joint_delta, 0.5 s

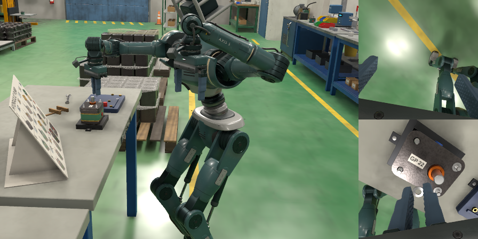R joints 86 39 -75 100 -91 103 45, 465 -167 154, -1 -1 -100, 26 -97 0, 15. L joints 150 79 -121 103 106 -115 31, 351 438 294, 0 1 -100, 12 -99 -1, 110. Torso joints 386. Base. Camera 970 1476 623, -46 -82 -33, -88 48 3

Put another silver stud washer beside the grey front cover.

R484442482454470473507498 B500500500
